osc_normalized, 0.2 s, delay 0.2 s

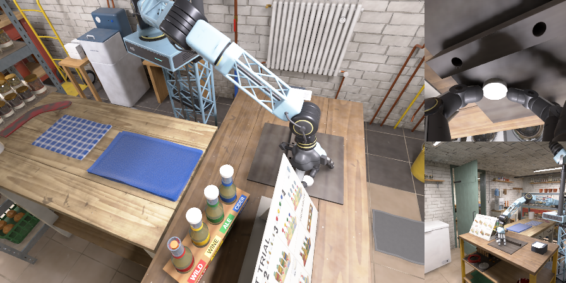R 196 931 15, 1 27 -96, -100 9 1, 36, tips 0 -31 158, 30 123 159, 0 28 160, -30 110 169. Base. Camera 743 1008 776, -47 -48 -74, -65 76 -8

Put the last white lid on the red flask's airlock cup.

[0.048, -0.044, 0.224, 0.001, -0.001, -0.035, 0.72, 0.000, 0.000, 0.000, 0.000, -0.028, 0.020, 0.000, 0.000, -0.007, 0.000, 0.000, 0.000, 0.000, 0.000, 0.000]
